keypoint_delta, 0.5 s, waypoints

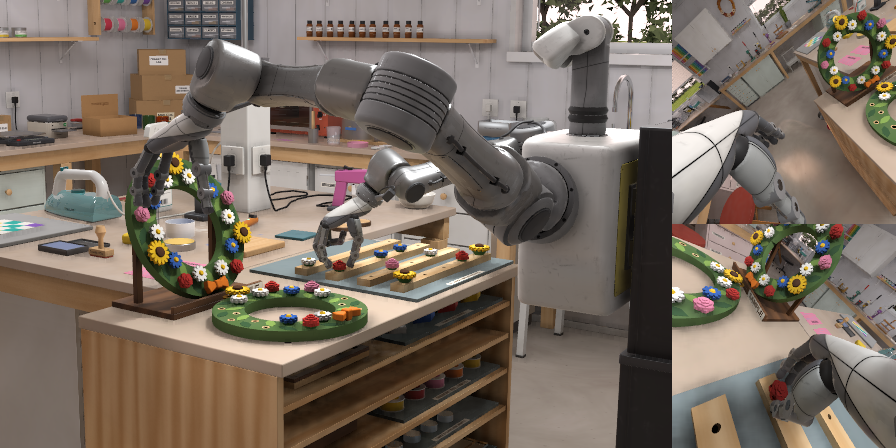R 12 515 2263, 0 100 0, -100 0 0, 32, tips 15 27 134, 26 75 135, 7 75 135, -11 44 71. L -240 269 1595, 0 100 0, 84 0 -54, 104, tips 9 10 133, 25 -112 135, 6 -113 135, -11 -113 131. Base. Camera 1421, 0 19 98, 100 -1 0

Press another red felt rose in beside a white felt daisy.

R500504500477500500523500500t501516496i499491499m500491498r500500499 L501500500498500500498499500 B500500500
